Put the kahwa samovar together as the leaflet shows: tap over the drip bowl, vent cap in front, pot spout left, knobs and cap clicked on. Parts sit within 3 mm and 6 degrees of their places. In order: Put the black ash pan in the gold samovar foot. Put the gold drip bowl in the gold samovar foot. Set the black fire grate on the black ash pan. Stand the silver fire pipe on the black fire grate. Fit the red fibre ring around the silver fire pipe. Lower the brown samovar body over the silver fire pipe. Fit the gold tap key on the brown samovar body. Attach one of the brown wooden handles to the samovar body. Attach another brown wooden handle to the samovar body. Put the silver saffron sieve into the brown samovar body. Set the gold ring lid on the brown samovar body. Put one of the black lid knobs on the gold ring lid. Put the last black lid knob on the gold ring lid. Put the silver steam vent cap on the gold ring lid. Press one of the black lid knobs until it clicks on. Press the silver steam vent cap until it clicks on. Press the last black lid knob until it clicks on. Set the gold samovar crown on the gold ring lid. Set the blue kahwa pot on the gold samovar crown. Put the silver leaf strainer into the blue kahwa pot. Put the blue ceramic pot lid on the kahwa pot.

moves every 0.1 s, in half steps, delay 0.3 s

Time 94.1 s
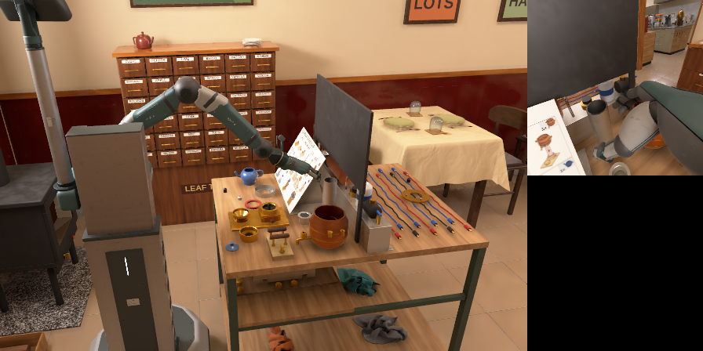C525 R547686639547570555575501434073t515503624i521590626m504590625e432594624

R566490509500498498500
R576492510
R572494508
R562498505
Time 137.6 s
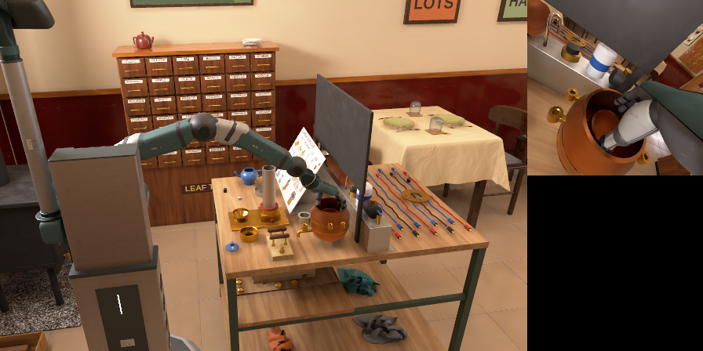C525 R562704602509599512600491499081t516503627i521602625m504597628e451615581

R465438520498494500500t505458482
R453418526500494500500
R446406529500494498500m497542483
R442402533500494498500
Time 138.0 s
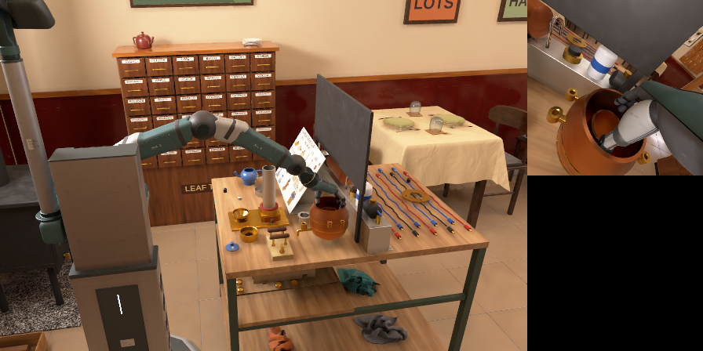C525 R561702603508599512600492501082t516503627i521602625m505597628e450612581

R440402535500492500500t504458482
R438402537500492500500m496541483
R436404537500492498500
R434404539500492498500t504458482
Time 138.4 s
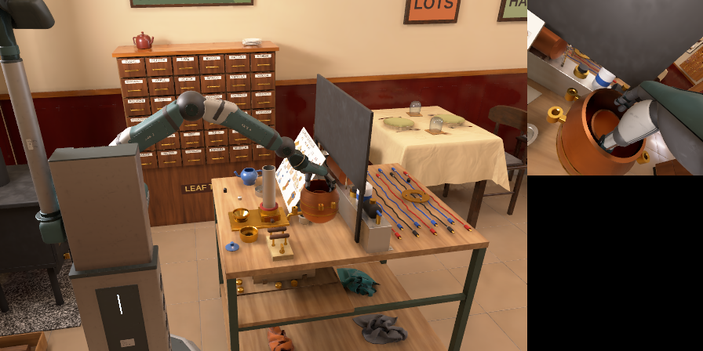C525 R550685609509599512599490505082t516503627i521602625m505597628e440595583

R430408538500492500500
R428412542500490498500t504458482
R423420546500488498500
R419426548502488498500
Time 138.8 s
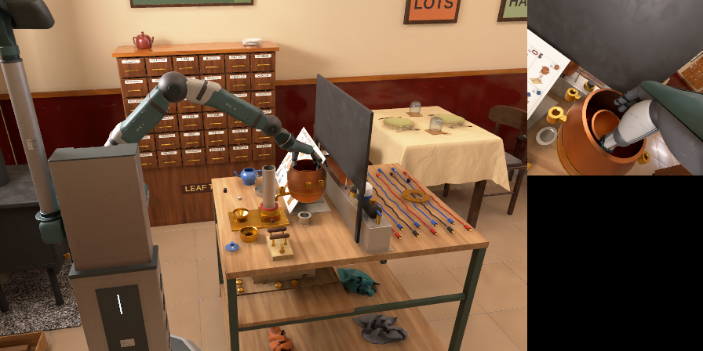C525 R538666616510599513599489511082t515503627i521602625m504597628e427580584

R413436549502488498500t504458482
R409444553502486496500
R405454557502484496500
R403462559502482496500
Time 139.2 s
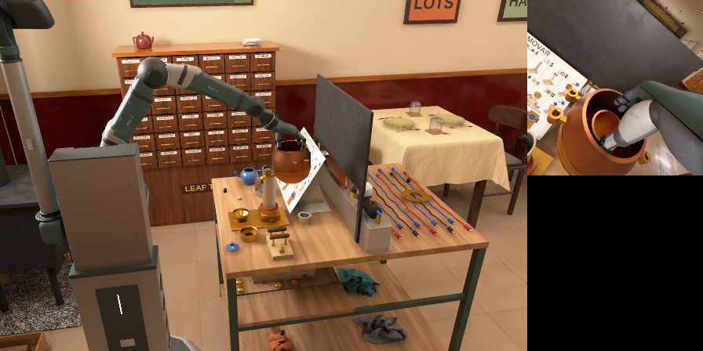C525 R520649627510598514597487519082t514503627i521602625m504597628e408567583

R401474559502482498500t505458482
R401480559502480498500
R401486559502480498500t506458482m498541483
R403490559502480498500
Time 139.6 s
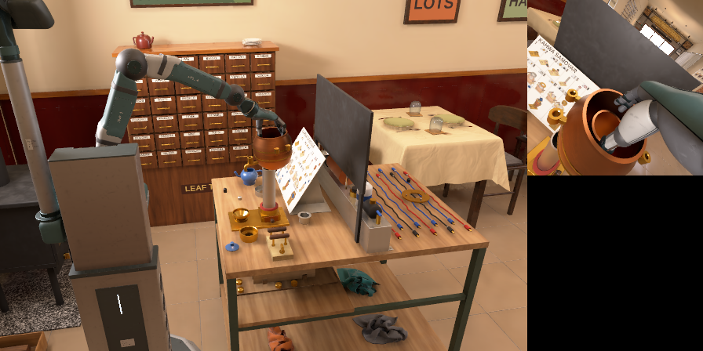C525 R501641638511598517594484530082t514503627i521602625m504597628e394562581

R413492553502480498500
R425492546500482498500
R442494537500486500500
R456494528500490500500t506458482
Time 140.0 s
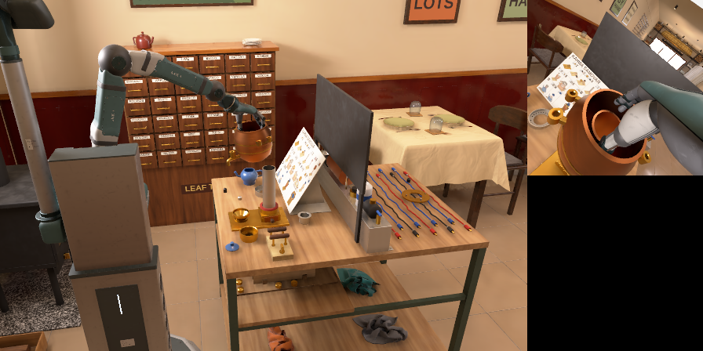C525 R484640648511598519590482541082t514503627i521602625m504597628e386560579

R473496517
R488494507502498500500
hold
hold
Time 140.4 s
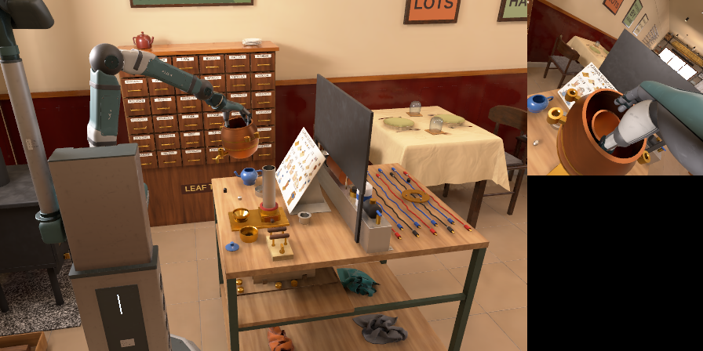C525 R472639656509598520585482550082t514503627i521602625m504597628e381559577

hold
B503500500
B513500500
B527500500
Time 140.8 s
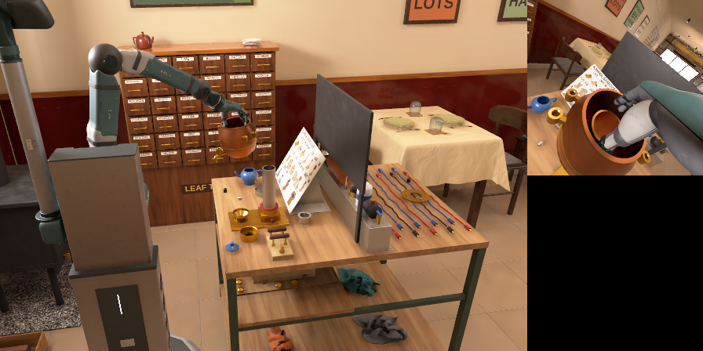C525 R470639657509597521584481550082t514503627i521602625m504597628e380559577

B542500501
Rm497541483 B552500501
Ri500505498 B560500501
Rt506460482 B563500500
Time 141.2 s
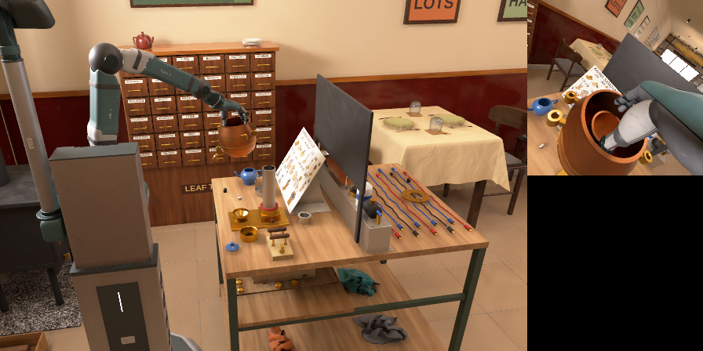C525 R469639661509597521584481550083t514502626i521602625m504597628e379559582

B563500501
Ri501507498m497543483 B559500501
Ri501508497 B551500501
Rt505465483i502513496m496542485 B540500500
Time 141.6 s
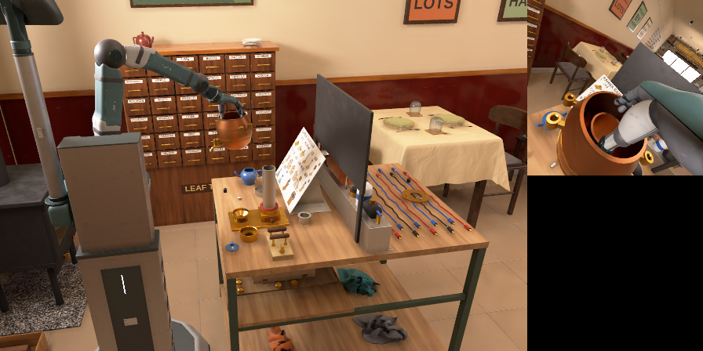C525 R465639685509597521584481551083t515501626i521602625m504595628e375559605

Ri502514495m496543485 B527500500
Ri503516494m496544484 B512500500
Ri503517494
Ri503518493 B499500498
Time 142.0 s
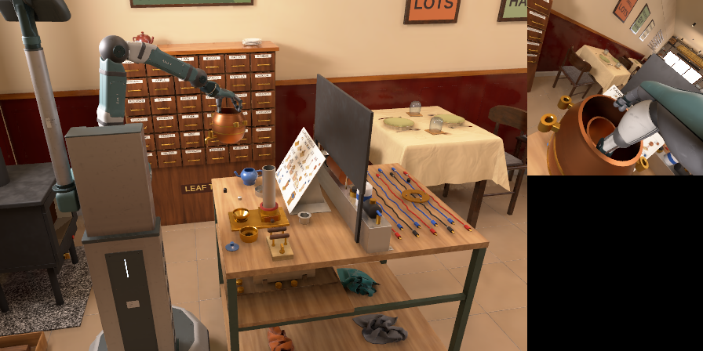C525 R460640707509597521584481551087t516495625i520597627m505597626e371559627

Rt504465483i504519493 B500500496
Ri504520492m495543484 B500500493
Rt505464483i505522491 B500500492
Ri505523490 B500500490
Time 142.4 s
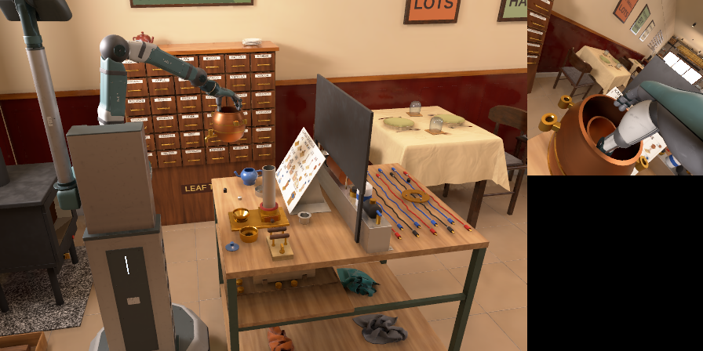C525 R460639709509597521584481551087t517497625i520599626m505598626e370559629

Ri505523490 B500500489
Ri505524490 B500500487
Ri506525489m494542484 B500500486
Ri506526488 B500500484
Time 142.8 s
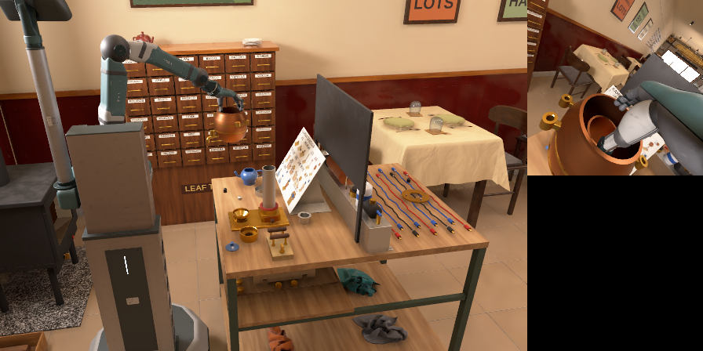C525 R463639707510597521585481548086t516499626i520600626m505599626e371559629

Ri506526487 B500500483
Ri507526487 B500500483
Ri507527486 B500500483
Rm493540484 B500500482
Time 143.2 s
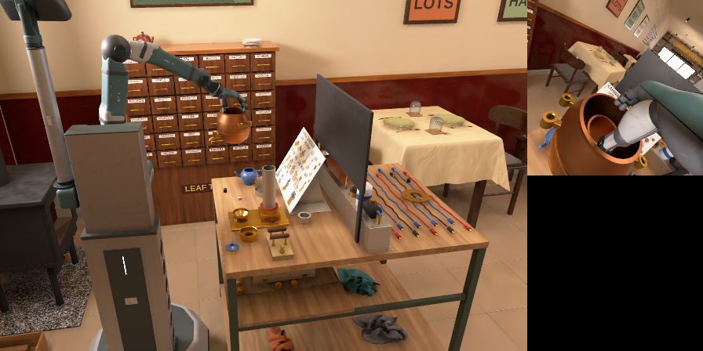C525 R466639703510597520587481545087t517499626i520602625m505600626e372559629

Ri507527485 B500500481
Ri508528485 B500500481
Ri508528484 B500500482
Ri508529484m492539484 B500500483
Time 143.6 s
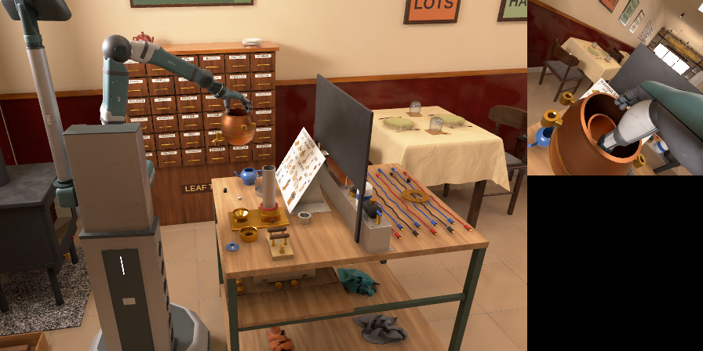C525 R471639698511597520589481541086t517502626i520603625m505602626e373559629

B500500483
Ri508529484 B500500483
Rm491539484 B500500484
Ri509528484 B500500486
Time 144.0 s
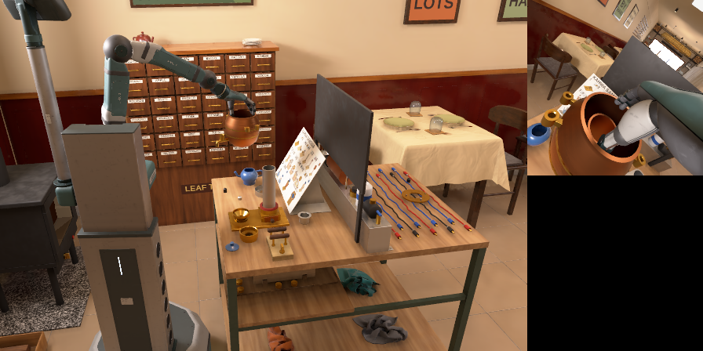C525 R476639692512597519591481536086t516502627i520603625m505602626e374559628

B500500487
Ri509527485 B500500488
B500500490
Rm490538484 B500500492
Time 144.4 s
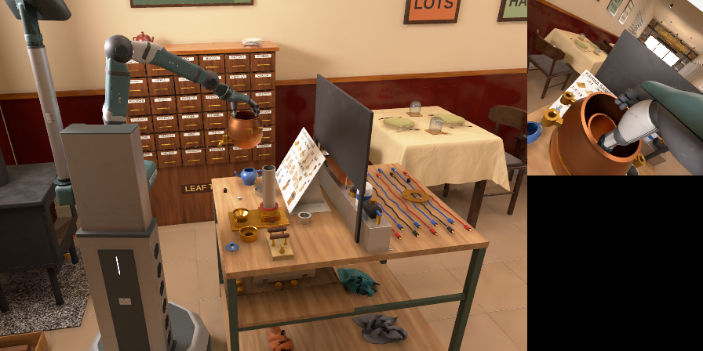C525 R479639687513597519593481532086t516503627i520604624m505602626e375559628

Ri509526485 B500500493
B500500495
Ri510526485 B500500497
B500500497
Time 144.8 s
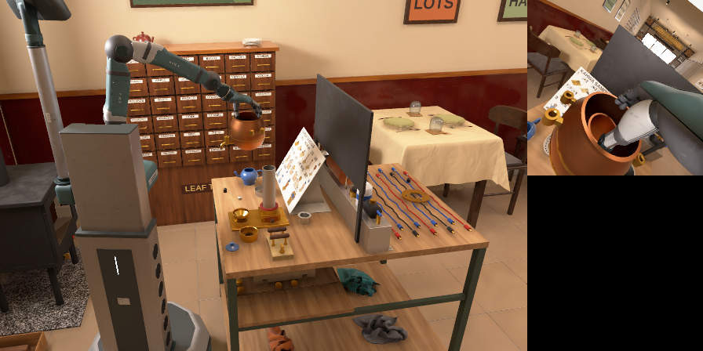C525 R482639683514597518594481529086t517503627i520604625m505603626e375559627

Rm489538484 B500500488
Rm489538483 B500500471
R500494498 B500500453
Ri510527484 B500500441
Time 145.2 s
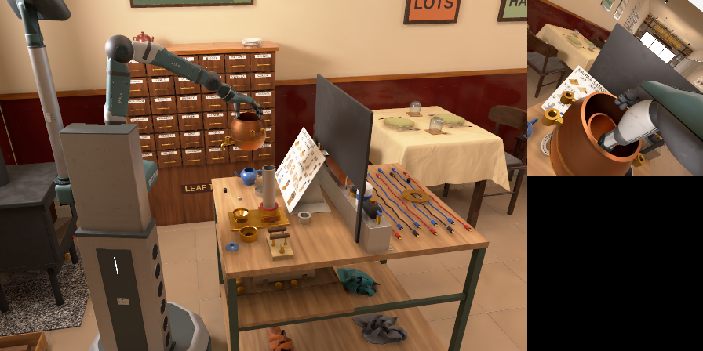C525 R483639682514597518594481528085t517504627i520604625m505603626e376559627

R500496496500500500500m488538483 B500500435
Ri511527484 B500500438
R498494498 B500500447
B500500464
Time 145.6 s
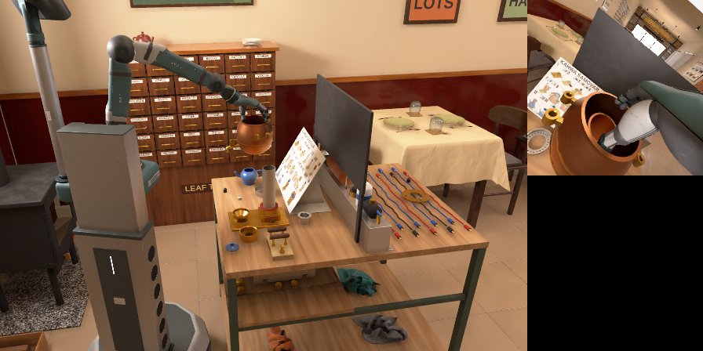C525 R491639668516597516597481517085t517504627i520604625m505603626e378559626

R498494502m488537483 B500500483
R498494502
R498494504i512527484m487537483
hold
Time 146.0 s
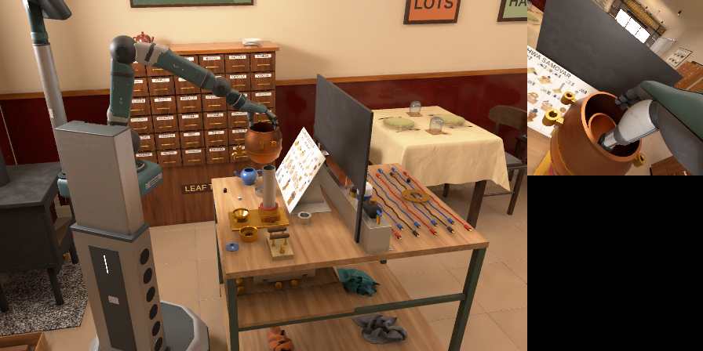C525 R498639647518597513598481502085t516504627i520604625m505603626e381559623

R498494500
hold
hold
R498516502
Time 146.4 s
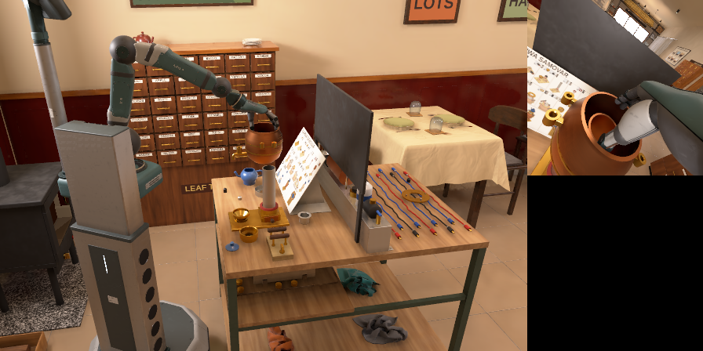C525 R498639647518597513598481502085t517504627i520604625m505603626e381559623

R496534502
R498538502i513527484m486537484
R498526502
R498510500
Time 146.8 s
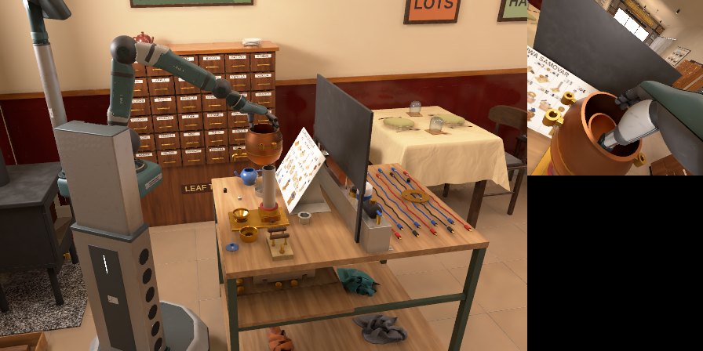C525 R498642648518597514598481502086t517504627i520604625m505604626e381559624

hold
Ri513527483
hold
Rt504457481
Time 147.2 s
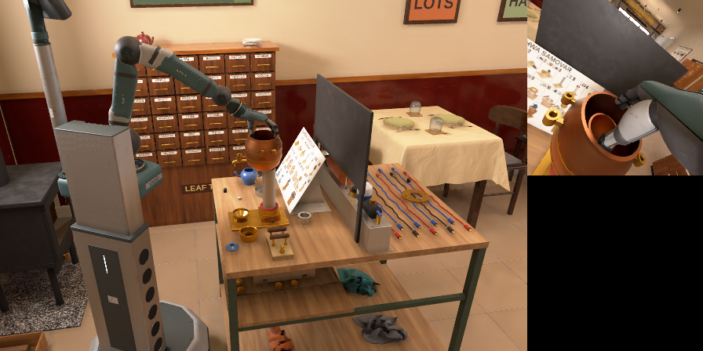C525 R498648648518597514598481502085t517504627i520604625m505604626e384559624

R498496500i514527483m485537483
R498496500500500498500
R498496498500500496500t503457481
R498494498500500494500
R496496498
R496496498500500496500
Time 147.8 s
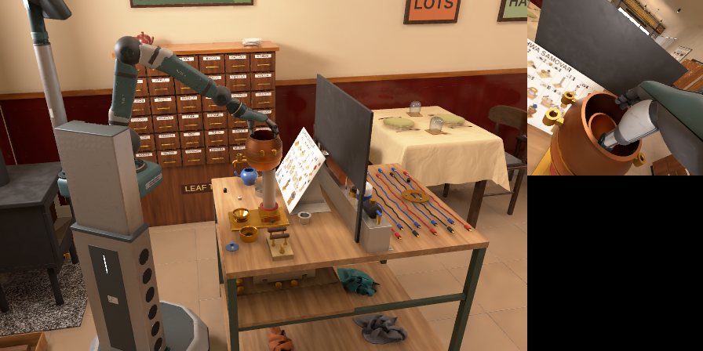C525 R498648648519597514598481502086t517503627i521605624m505604626e384559624

R498496498500500496500i515527483
R498496498500500496500m484536483
R498496498500500496500
R498496500500500496500
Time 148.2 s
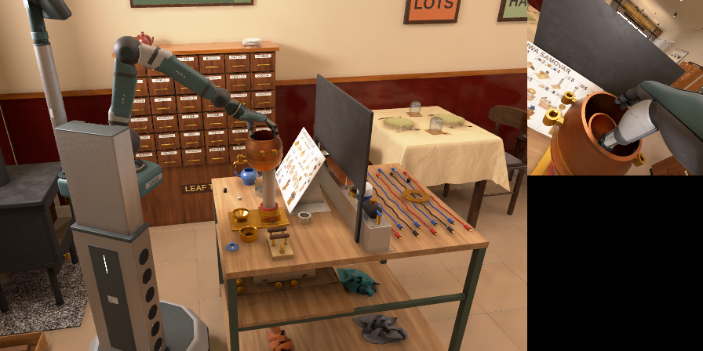C525 R498648647522597514598478502086t517504627i521605624m505604626e384559624

R498494500500500494500t504457481
Rt504457482
R496496498498500496500
R498496498498500496500i516527483
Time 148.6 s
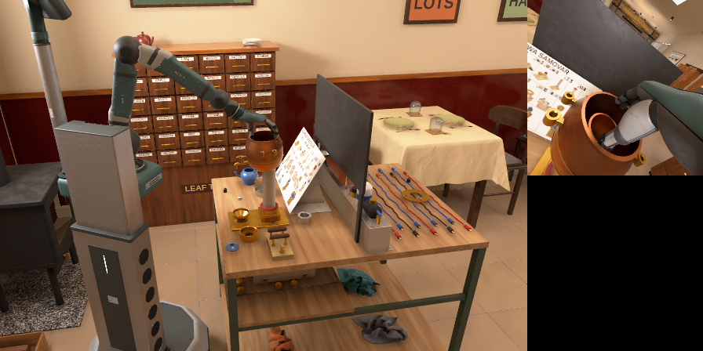C525 R498648647525596514597475502086t516504627i520605624m505604625e383559624

R498496498500500494500
R498496498m483536483
R496498498500500496500t503454481
R496500498
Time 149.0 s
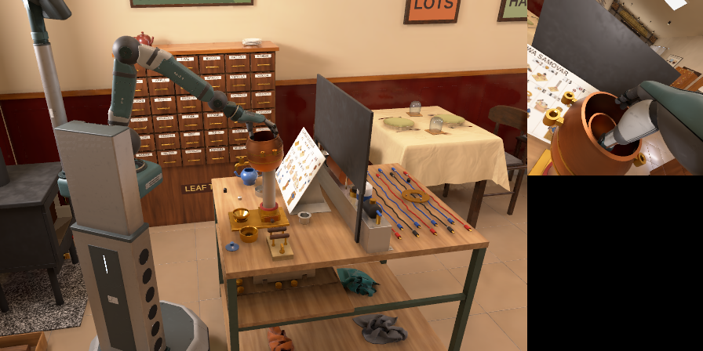C525 R498648647527595514596473502084t517506627i521605624m505604625e383559624

R500502500500500496500t502454481i516528483
R502502500t502456481
R506502500
R508500500t502456481i516527483
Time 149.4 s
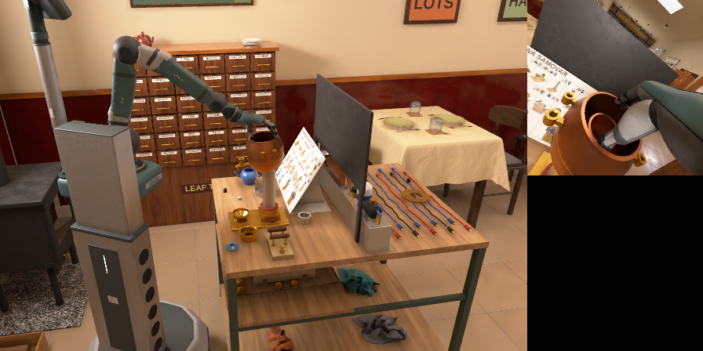C525 R498649647529595514595470502084t517506627i521605625m505604625e383559624

R510498501500500500500
R508500500500500502500i516526484
R506498500498500502500t504457481i516526484
R502498500498500502500i516526484
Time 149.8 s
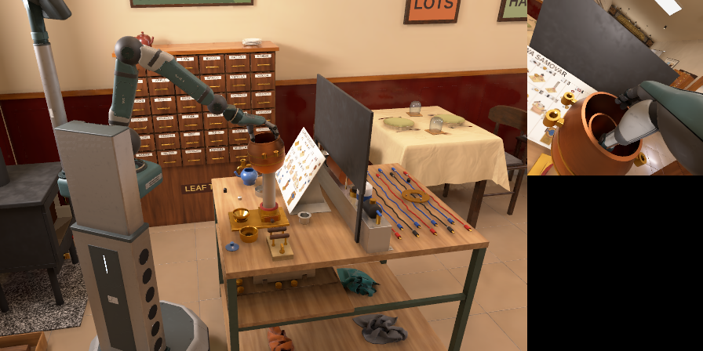C525 R499650647530594514595469502086t516504627i521605624m504604625e385559624

R502498500500500504500t504457482i516525485
R500500500500500504500
R502498498
R502498498500500502500
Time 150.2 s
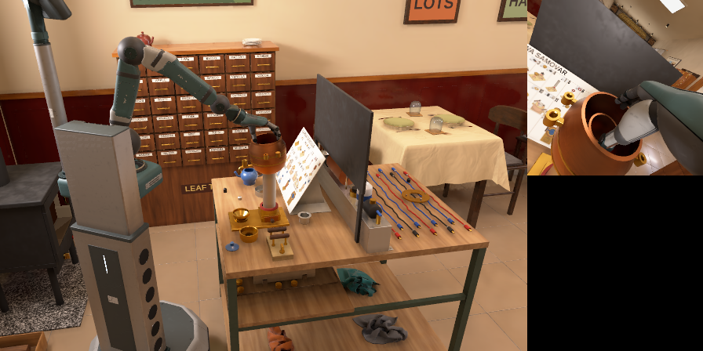C525 R501652647528595514596471503086t517504627i521605624m504604625e388560624

R502498500500500504500t504453481
R504498500
Ri514524485
R500496498500500500500m485535484
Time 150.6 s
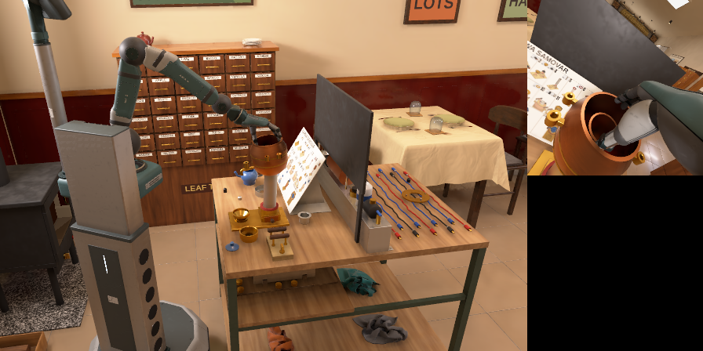C525 R501653647525596513597475502082t517509628i522605624m503605625e389560625

hold
Ri513524485
Rt503454481m486535484
R500504500498500502500
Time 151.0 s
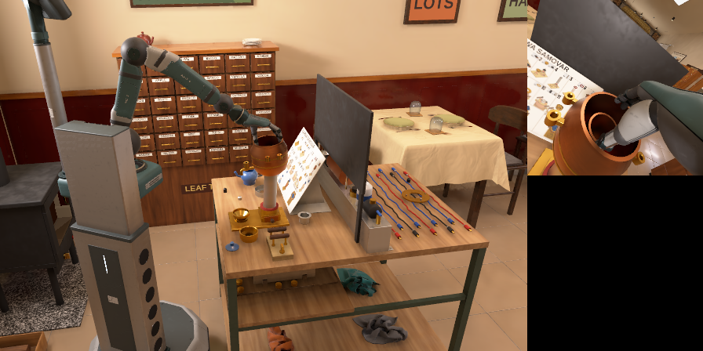C525 R502653647524596513597476502082t518508628i522605624m503605625e390560625

R502516500498500506500
R504530500497500510500t503454481i512524485
R506538500499500510500m487535484
R502546500500500508500
